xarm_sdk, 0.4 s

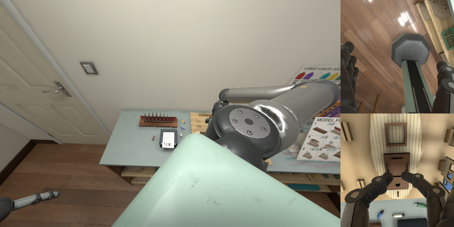R 157 -581 75, -3 3 -100, -62 78 4, 12, tips 0 -16 145, 23 101 131, 0 14 147, -23 103 129. L 432 222 303, 0 0 -100, 0 -100 0, 126, tips 0 76 145, 23 -74 147, 0 -74 147, -23 -74 147. Base. Head -51 49. Camera 102 -62 768, 42 -51 -75, -78 -63 0
right.set_servo_cartesian([157.0, -580.7, 74.6, 177.7, -0.2, -141.4])
right.set_gripper_position(81)
right.move_thumb(0.0, -15.7, 145.0)
right.move_index(23.0, 100.7, 131.0)
right.move_middle(0.0, 14.0, 146.8)
right.move_ring(-23.0, 102.9, 129.0)
left.set_servo_cartesian([431.5, 221.8, 303.0, -180.0, 0.1, 0.1])
left.set_gripper_position(850)
left.move_thumb(0.0, 75.7, 144.9)
left.move_index(23.0, -74.0, 146.6)
left.move_middle(0.0, -74.0, 146.5)
left.move_ring(-23.0, -74.0, 146.6)
base.move(0.0, 0.0, 0.0)
head.move(-50.9, 48.7)

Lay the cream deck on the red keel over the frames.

right.set_servo_cartesian([141.7, -587.7, 70.5, 178.2, -0.2, -144.4])
right.move_thumb(0.0, -16.1, 145.4)
right.move_index(23.0, 103.0, 128.6)
right.move_middle(0.0, 13.8, 146.8)
right.move_ring(-23.0, 102.1, 129.1)
left.set_servo_cartesian([431.6, 222.0, 302.9, -180.0, 0.2, 0.1])
base.move(0.1, 0.0, 0.0)
head.move(-50.8, 48.7)
